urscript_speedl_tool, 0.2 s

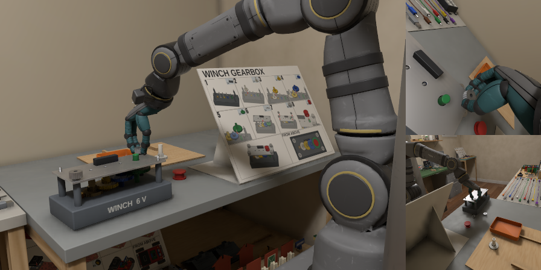R -139 191 775, 1 100 -1, -70 1 71, 15, tips 13 25 104, 20 53 105, 5 52 105. Base. Camera 290, 0 20 98, 100 1 0

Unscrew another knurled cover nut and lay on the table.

speedl(in_tool([0.000, 0.000, 0.000, -0.01, -0.01, -1.60]), a=5)
rq_move(254)
set_thumb([0.000, 0.000, 0.000])
set_index([0.000, 0.000, 0.000])
set_middle([0.000, 0.000, 0.000])
set_base([0.000, 0.000, 0.00])
